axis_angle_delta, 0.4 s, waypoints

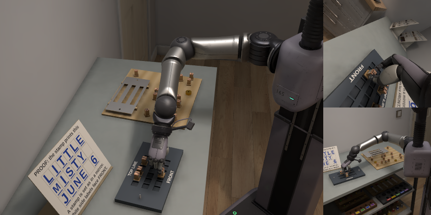R 566 -125 56, 0 0 -100, 83 56 0, 3, tips 14 28 104, 13 50 105, 6 38 52, -8 37 47. Base. Camera 1098 513 935, -51 -61 -61, -77 64 0

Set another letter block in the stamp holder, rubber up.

position: 0.1 -0.1 -1.2; rotation: 0.57 -0.41 -0.71 1.4; gripper: 0.0; thumb: 0.1 1.4 -0.5; index: 0.2 -1.3 -0.5; middle: 0.0 0.0 0.0; ring: 0.0 0.0 0.0
